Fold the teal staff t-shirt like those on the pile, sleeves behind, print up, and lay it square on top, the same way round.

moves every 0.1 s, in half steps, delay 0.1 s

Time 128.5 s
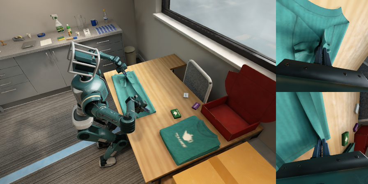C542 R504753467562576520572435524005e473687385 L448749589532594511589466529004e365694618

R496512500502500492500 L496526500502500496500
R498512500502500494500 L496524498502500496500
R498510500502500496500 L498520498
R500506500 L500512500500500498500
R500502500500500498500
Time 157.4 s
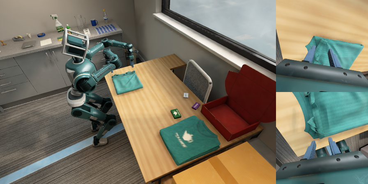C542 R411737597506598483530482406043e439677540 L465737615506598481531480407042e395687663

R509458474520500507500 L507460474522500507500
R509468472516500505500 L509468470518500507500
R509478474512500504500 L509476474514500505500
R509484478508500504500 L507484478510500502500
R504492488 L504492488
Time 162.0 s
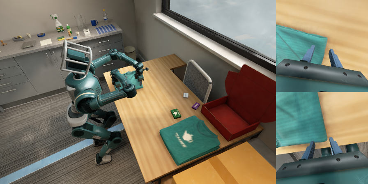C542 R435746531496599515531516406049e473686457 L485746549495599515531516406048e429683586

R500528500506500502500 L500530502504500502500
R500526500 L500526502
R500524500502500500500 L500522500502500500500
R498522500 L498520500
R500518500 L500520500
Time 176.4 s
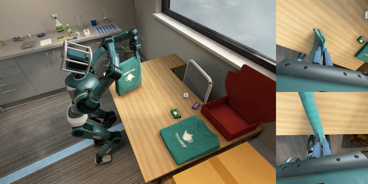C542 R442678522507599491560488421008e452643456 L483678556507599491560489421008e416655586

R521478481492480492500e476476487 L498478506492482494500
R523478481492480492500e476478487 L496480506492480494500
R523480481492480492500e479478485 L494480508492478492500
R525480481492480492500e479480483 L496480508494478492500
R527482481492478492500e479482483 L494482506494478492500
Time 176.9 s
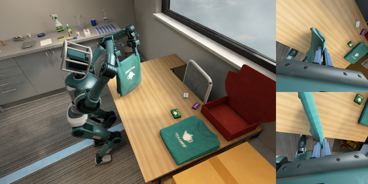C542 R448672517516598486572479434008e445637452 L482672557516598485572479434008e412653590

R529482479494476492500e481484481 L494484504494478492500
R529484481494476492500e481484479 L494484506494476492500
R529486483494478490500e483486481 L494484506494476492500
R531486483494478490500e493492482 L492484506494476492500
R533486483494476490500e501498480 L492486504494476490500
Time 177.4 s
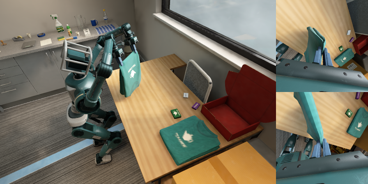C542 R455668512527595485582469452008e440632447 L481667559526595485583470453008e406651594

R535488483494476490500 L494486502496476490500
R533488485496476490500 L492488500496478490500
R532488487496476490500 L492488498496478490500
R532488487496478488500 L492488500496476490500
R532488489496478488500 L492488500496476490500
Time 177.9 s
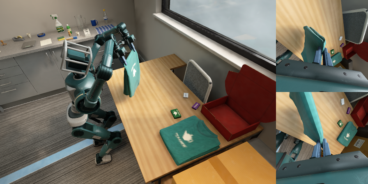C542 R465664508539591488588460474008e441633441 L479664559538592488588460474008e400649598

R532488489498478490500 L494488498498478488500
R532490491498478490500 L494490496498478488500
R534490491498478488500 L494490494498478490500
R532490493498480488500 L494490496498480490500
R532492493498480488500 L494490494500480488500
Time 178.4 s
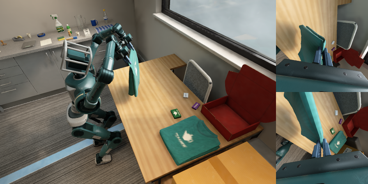C542 R474661505550587496586450494008e444635435 L477661558549587496587451494008e395647599

R530492493500480490500 L494490494500480490500
R530492495500482490500 L494492492500482490500
R530494495500482490500 L494494492500482490500
R528494497500482490500 L496494494500482490500
R526492497502484490500 L496492492502484492500
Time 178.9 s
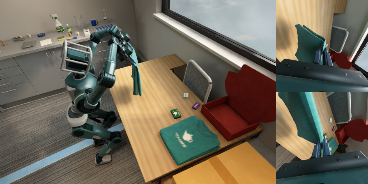C542 R483659504558581506581442509008e447638429 L475659556558581506581442510008e391644598

R524494499502484490500 L496494492502484492500
R524496499500484492500 L496494494502484492500
R522496499500486492500 L498496494502486492500
R520496499502488492500 L498498492502488492500
R520496499502488494500 L498496492502488494500
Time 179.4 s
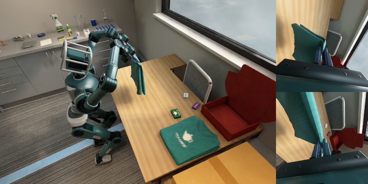C542 R489658503563576516573435520008e449641424 L474658554562577517574436520008e390641595

R518498501502490494500 L498496494500488494500
R516498501502490494500 L498498494500490494500
R514498501502490494500 L498498494502492496500
R512498498502492496500 L498498494502492496500
L500498498
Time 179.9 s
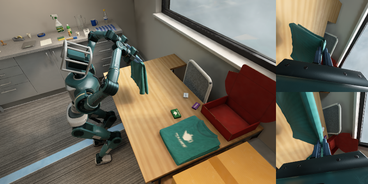C542 R494657503565572525567431526008e451644420 L474657553564573524568432526008e390639592

R502498500
hold
R500500500
hold
hold
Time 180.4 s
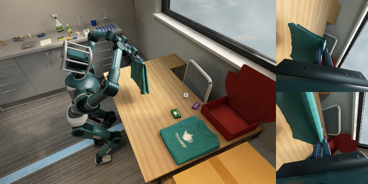C542 R495657503565572526567430527008e451645419 L474657552564572526567431527008e390638591

hold
hold
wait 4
B500499500
B500497500
B501494500
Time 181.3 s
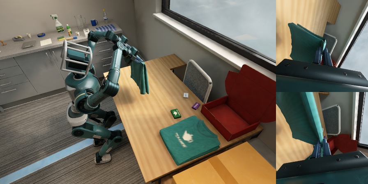C542 R495657503565572526567430527008e451645419 L474657552564572526567431527008e390638591

B501492500
B501489500
B502487500
B502485500
B502483500
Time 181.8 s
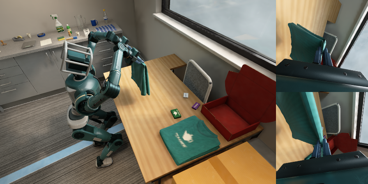C542 R497657499565572526567430527008e453645414 L476657548564572526567431527008e392638587

B502481500
B503479500
B503476500
B503474500
B503473500
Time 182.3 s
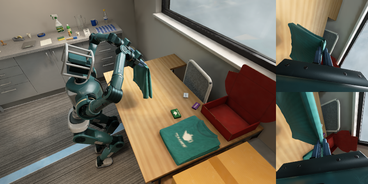C542 R502657489565572526567430527008e458645404 L481657538564572526567431527008e397638576

B503472500
L500500500 B504470500
B504468500
B504467500
B504466500
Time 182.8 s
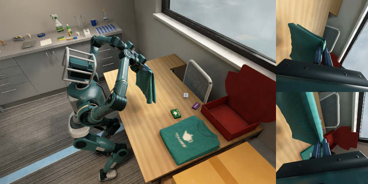C542 R509657474565572526567430527008e465645389 L488657523564572526567431527008e404638562

B504464500
B504463500
B505463500
B505462500
B504461500
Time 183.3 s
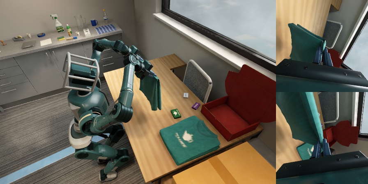C542 R517657455565572526567430527008e474645371 L496657504564572526567431527008e412638543

B504461500
B505461500
B505461500
B505461500
B505461500
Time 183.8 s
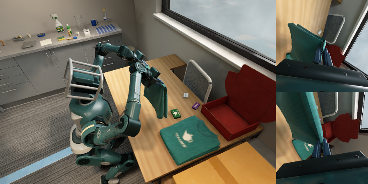C542 R527657436565572526567430527008e483645351 L506657484564572526567431527008e422638523

B505461500
B504462500
B504462500
B504463500
B505464500
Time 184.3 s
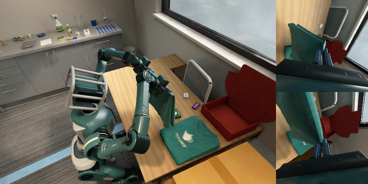C542 R536657416565572526567430527008e492645332 L515657465564572526567431527008e431638504

B505465500
B504466500
B503467500
B504469500
B504470500
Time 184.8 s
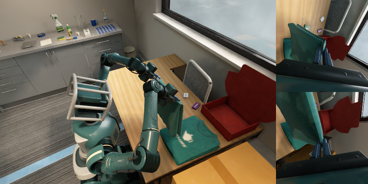C542 R544657398565572526567430527008e500645314 L523657447564572526567431527008e439638486

B503472500
B503474500
B503475500
B503477500
B502479500
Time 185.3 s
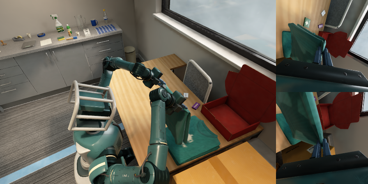C542 R551657384565572526567430527008e507645300 L530657433564572526567431527008e445638472

B502482500
B502484500
B502486500
B502488500
B501490500
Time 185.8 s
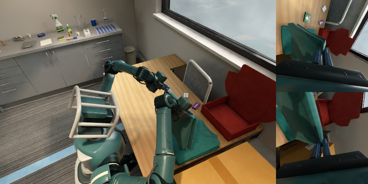C542 R555657375565572526567430527008e511645291 L534657424564572526567431527008e450638463

B501492500
B501495500
hold
hold
hold
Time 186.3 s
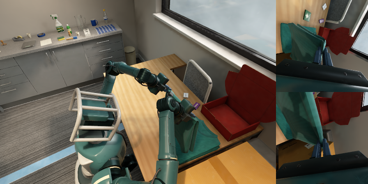C542 R557657372565572526567430527008e513645288 L536657421564572526567431527008e451638460

hold
hold
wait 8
R502500500 L504500500
R506500502 L506498502502500498500
R512500504500500498500 L510498504
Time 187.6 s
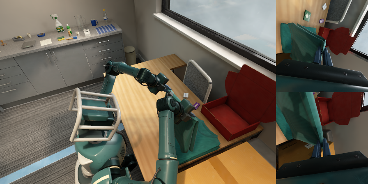C542 R557657372565572526567430527008e513645288 L536657421564572526567431527008e451638460

R516500505 L514500505502500498500
R520500507502500496500 L520500507500500496500
R522500509502500496500 L524500509500500496500
R524500509500500496500 L526500511502500496500
R530500509502500494500 L528500511502500494500
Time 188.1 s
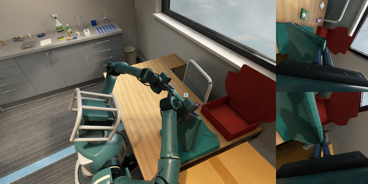C542 R561657374566570527565429526008e514645289 L540657422566570527565429526008e453639459

R534500511502500494500 L532498511502500494500
R536498511502500494500 L536498511502500494500
R538498513502500492500 L538500513502500492500
R540500513502500492500 L539500515504500492500
R542500514502500492500 L543500516504500492500
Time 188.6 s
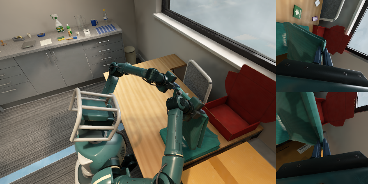C542 R571657377570566528561425525008e516647293 L550657425570566528561425525008e457641459

R546500514502500492500 L543500516502500492500
R547500516504500492500 L545498518502500492500
R545500516504500490500 L547498518504500492500
R547500516502500490500 L547500518504500490500
R549498516502500490500 L547500518502500490500e518506491
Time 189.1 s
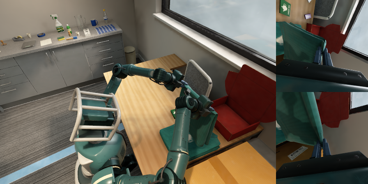C542 R583657381574560530556420522008e520650297 L562657430574560530556420522008e463643457

R549500516504500492500 L547500518502500490500
R547500516504500490500 L547500516504500490500
R547502516504500490500 L549500518504500490500
R547502516502500490500 L547502518504500490500
R548504514502500492500 L545504516504498492500
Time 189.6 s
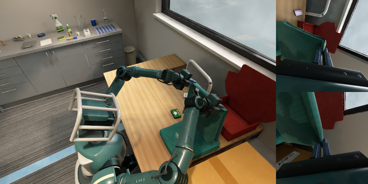C542 R597657386579553532549415520008e523653304 L576657435579553531549415519008e469646454

R546504514504500492500 L543504516504498492500
R544506514504502490500 L541504516502500490500
R540506513502502490500 L539506515502500492500
R538506513502500492500 L537506515502500492500
R536504511502500492500 L536506511504500492500
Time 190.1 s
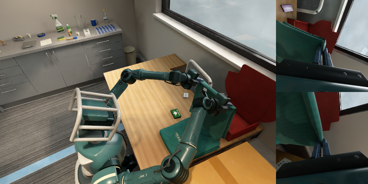C542 R609659390583546533542411517008e526657311 L588658439582546533543411517008e476650451

R532506509502500494500 L532506511504500494500
R530506509502500494500 L530504511502500494500
R526504507502500494500 L526504509502500494500
R522504507502500494500 L522504509502500494500
R520504505 L518502507
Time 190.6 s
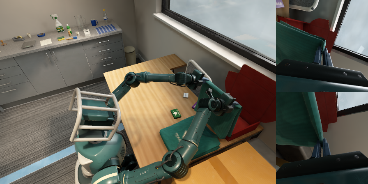C542 R618660393585540534537409515008e528661317 L597660442585540534538409515008e481655448

R516502505502500496500 L516504507500500496500
R512500504 L512502504
R508500502 L506500504502500498500
R504500500
hold
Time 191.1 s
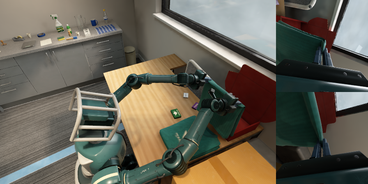C542 R622661394586538535535407514008e528663321 L601661443586538534535407514008e484657446

L500500500
hold
hold
hold
hold
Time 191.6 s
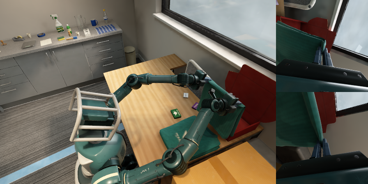C542 R622661394586538535535407514008e528663321 L601661443586538534535407514008e484657446

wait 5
R506512502 L506510502
R512524502500500498500 L512522504
R512530502 L512530504
R508528500 L508528502500498498500
R504528500 L504528502
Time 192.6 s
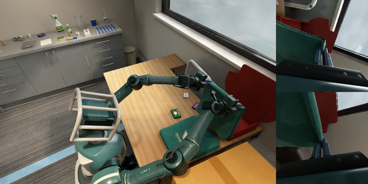C542 R624665395586537535535407514008e529665321 L603665444586538534535407513008e485659446

R500530500e504502492 L502532500
R494530496 L494532498
R484528493 L484528493
R474528489 L474526489
R468528487 L468526487e477486521
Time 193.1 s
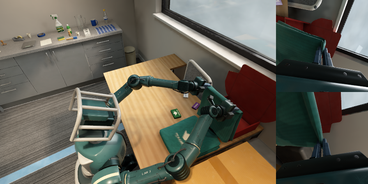C542 R623674394586537535534407514008e530666316 L602674443586537535534407514008e484660449

R464526487 L464526487e477484521
R464526487 L465526485
R463524485500500502500 L463524485498500502500
R461524483498500504500 L461524483
R457524482 L459524482498500502500
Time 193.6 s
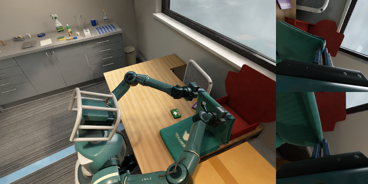C542 R613682390586538534535407514008e530665305 L592682439586538535535407515008e479657455

R457526484498500502500 L459526482498500504500
R459528484500500504500e493494472 L459528482500500504500
R459530482500500504500 L459530480500500504500
R457532482498500504500 L459532482498500504500
R459536484498500504500 L459534482e488494510
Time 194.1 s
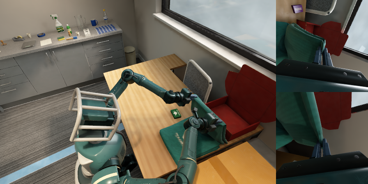C542 R601689385585541534538409515008e529664296 L581689434585541534538409515008e474656460

R459538484498500504500 L459536482498500504500
R459538484 L459538482
R459538484498500504500 L461538483500500504500
R459540484 L461540483498500504500
R461540483500500504500 L461540483498500504500
